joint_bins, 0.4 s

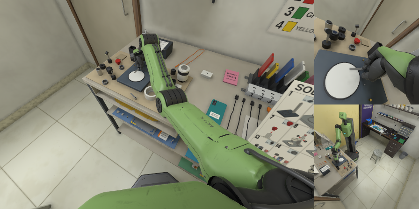R joints 59 -15 49 -70 -14, 734 26 55, 5 0 -100, 91 40 5, 12, tips 15 32 125, 23 58 125, 7 62 126, -10 41 66. Torso joints 620. Base. Camera 117 -9 525, 58 -6 -82, -11 -99 0

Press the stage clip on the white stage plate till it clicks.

130 127 145 110 129 47 128 128 128 128 130 128 128 128 128 128 128 128 128 128 128 128
